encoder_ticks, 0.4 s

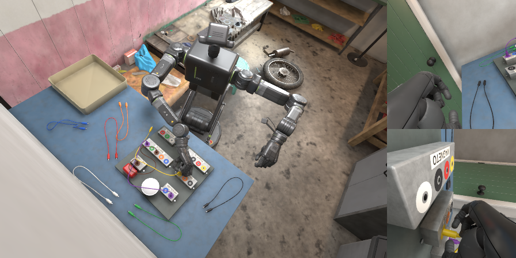R joints 101 4 -98 67 40 -35 1, 708 117 66, 80 -13 -59, 21 97 7, 12, tips 16 28 107, 17 66 108, 6 44 68, -10 41 59, -22 41 53. L joints 105 87 -75 103 89 -50 20, 538 435 190, 36 -21 -91, -93 0 -37, 11, tips 17 -29 106, 18 -65 108, 6 -43 74, -10 -40 66, -22 -39 60. Torso joints 184. Base. Camera 1066 204 1103, -52 -10 -85, -40 91 13
3195,2090,930,2813,2503,1654,2055,12,16,28,107,17,66,108,6,44,68,-10,41,59,-22,41,53,3241,3040,1192,3218,3057,1479,2272,11,17,-29,106,18,-65,108,6,-43,74,-10,-40,66,-22,-39,60,184,0,0,2048

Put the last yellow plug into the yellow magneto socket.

3197,2089,931,2815,2505,1652,2055,11,17,29,106,17,66,108,6,44,74,-10,41,63,-22,40,58,3240,3040,1191,3218,3057,1479,2271,11,17,-28,106,18,-66,108,6,-43,74,-10,-40,67,-21,-39,60,184,0,0,2048
